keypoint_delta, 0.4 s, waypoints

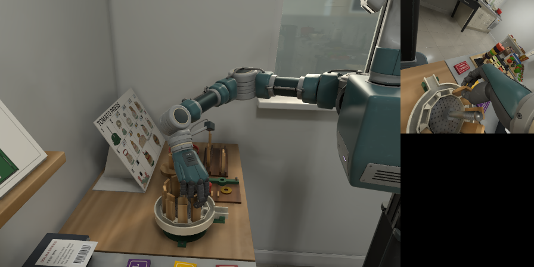R 1 476 612, 1 100 -4, 47 -4 -88, 7, tips 14 36 124, 24 57 126, 6 59 125, -10 42 56, -22 42 51. Base. Camera 609, 1 42 91, 100 -2 0

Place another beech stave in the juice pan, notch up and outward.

R500502500503500494496501506t501504499i499498499m500498499r500501500l501500500 B500500500
